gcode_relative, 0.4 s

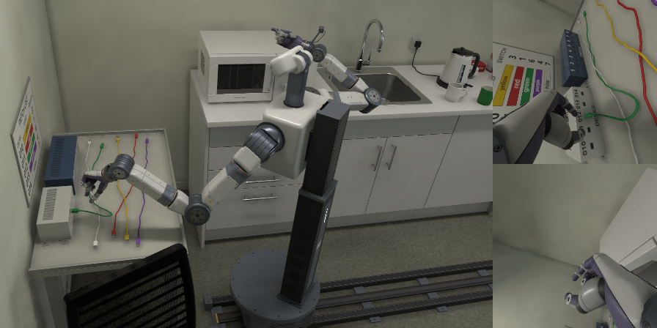R 341 -407 573, 62 69 37, 77 -63 -12, 14, tips 15 26 125, 16 67 125, 6 44 75, -10 40 66, -21 39 59. L 595 566 128, 23 51 -83, -92 40 -1, 15, tips 15 -26 125, 15 -68 126, 7 -44 75, -10 -40 66, -21 -39 60. Base. Camera -519 1539 1303, 36 -74 -57, -87 -49 8

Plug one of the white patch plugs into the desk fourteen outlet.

T1 G91 G1 X0.0 Y0.0 Z0.0 A0.0 B0.0 C0.0 S14.3
T2 G91 G1 X-29.5 Y25.8 Z-9.0 A0.2 B0.2 C16.2 S15.1
